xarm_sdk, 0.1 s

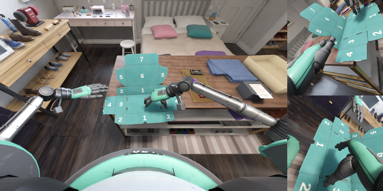R 373 -74 881, 1 -1 -100, 15 99 -1, 96, tips 15 -13 123, 24 106 124, 6 107 125, -10 40 66, -22 39 60. L 422 298 871, 14 -23 -96, -52 81 -27, 29, tips 56 -104 74, 27 -143 97, 5 -153 102, -18 -145 98, -40 -123 85. Base. Head 0 52. Camera 97 0 1373, 58 0 -81, 0 -100 0
right.set_servo_cartesian([373.5, -74.0, 880.7, -179.4, 0.5, 171.2])
right.set_gripper_position(850)
right.move_thumb(15.0, -12.5, 122.9)
right.move_index(23.7, 106.2, 124.0)
right.move_middle(6.1, 106.8, 125.1)
right.move_ring(-10.2, 40.2, 65.9)
right.move_little(-21.6, 38.9, 59.5)
left.set_servo_cartesian([421.5, 297.5, 870.9, -164.5, -0.1, -147.1])
left.set_gripper_position(259)
left.move_thumb(55.9, -103.7, 74.3)
left.move_index(26.9, -143.0, 97.2)
left.move_middle(4.9, -152.9, 101.7)
left.move_ring(-18.0, -144.8, 97.7)
left.move_little(-39.8, -123.0, 85.2)
base.move(0.0, 0.0, 0.0)
head.move(-0.1, 51.5)

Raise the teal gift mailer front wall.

right.set_servo_cartesian([413.7, -53.0, 876.4, -179.4, 0.5, 172.7])
right.move_thumb(14.9, -12.5, 123.1)
right.move_index(23.6, 106.1, 124.1)
right.move_middle(6.1, 106.8, 125.2)
right.move_ring(-10.3, 40.3, 65.7)
right.move_little(-20.5, 38.8, 59.6)
left.set_servo_cartesian([369.7, 300.6, 864.6, -164.5, -0.1, -147.2])
left.set_gripper_position(263)
left.move_index(27.0, -142.7, 97.4)
left.move_middle(4.8, -153.0, 101.6)
left.move_little(-40.0, -122.3, 85.8)
base.move(0.0, 0.1, 0.0)
